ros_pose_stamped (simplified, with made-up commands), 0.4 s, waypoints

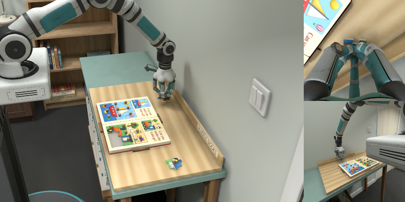R 677 133 71, 0 0 -100, 99 -17 0, 6, tips 0 -11 146, 10 -3 147, 6 9 146, -6 9 146, -11 -3 147. Base. Camera 228 -1215 911, 24 82 -53, 96 -27 1
pose: {position: {x: 0.6774, y: 0.1327, z: 0.0709}, orientation: {x: 0.766, y: 0.643, z: 0.000, w: 0.002}}
gripper: {position: 0.0057}
thumb: {thumb_x: 0.0000, thumb_y: -0.0111, thumb_z: 0.1463}
index: {index_x: 0.0104, index_y: -0.0034, index_z: 0.1467}
middle: {middle_x: 0.0062, middle_y: 0.0087, middle_z: 0.1460}
ring: {ring_x: -0.0061, ring_y: 0.0089, ring_z: 0.1465}
little: {little_x: -0.0105, little_y: -0.0034, little_z: 0.1468}
base: {forward: 0.0000, left: 0.0000, turn_left: 0.000}

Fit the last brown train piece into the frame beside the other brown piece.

pose: {position: {x: 0.6405, y: 0.1118, z: 0.0909}, orientation: {x: 0.662, y: 0.750, z: -0.002, w: -0.002}}
gripper: {position: 0.0071}
thumb: {thumb_x: 0.0000, thumb_y: 0.0062, thumb_z: 0.1348}
index: {index_x: -0.0150, index_y: 0.0052, index_z: 0.1283}
middle: {middle_x: -0.0074, middle_y: -0.0108, middle_z: 0.1287}
ring: {ring_x: 0.0093, ring_y: -0.0128, ring_z: 0.1288}
little: {little_x: 0.0148, little_y: 0.0052, little_z: 0.1282}
base: {forward: -0.0002, left: -0.0003, turn_left: 0.000}
